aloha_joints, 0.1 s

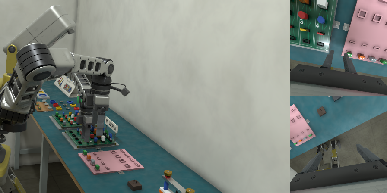R joints -14 131 34 123 -49 81 -133, 321 -243 284, 0 0 -100, 0 -100 0, 110. L joints 100 50 -113 127 -94 75 -90, 337 174 75, 0 1 -100, 23 -97 -1, 32. Torso joints 380. Base. Camera 133 -1406 695, 28 93 -24, 96 -26 12
[1.753, 0.869, -1.967, 2.221, -1.632, 1.303, -1.568, 0.29, -0.237, 2.282, 0.590, 2.145, -0.852, 1.406, -2.329, 1.00, 0.380, 0.000, 0.000, 0.000]

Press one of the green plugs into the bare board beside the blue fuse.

[1.697, 0.717, -1.945, 2.178, -1.659, 1.278, -1.448, 0.29, -0.237, 2.282, 0.591, 2.145, -0.852, 1.405, -2.328, 1.00, 0.380, 0.000, 0.000, 0.000]
